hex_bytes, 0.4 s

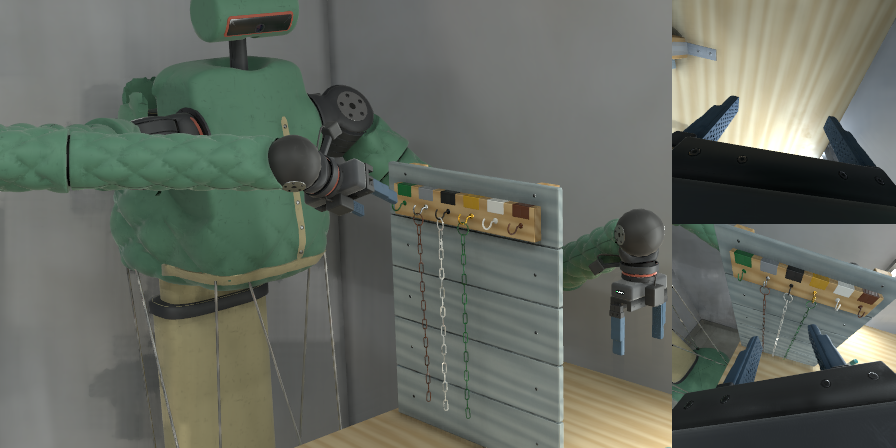R 44 406 1850, 61 47 64, 79 -37 -48, 60. L 531 727 1996, 0 100 0, 78 0 63, 110. Camera 1708, -1 23 97, 100 5 0

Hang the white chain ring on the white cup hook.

8087A8A6B5A69A8A50895800800800800800800000
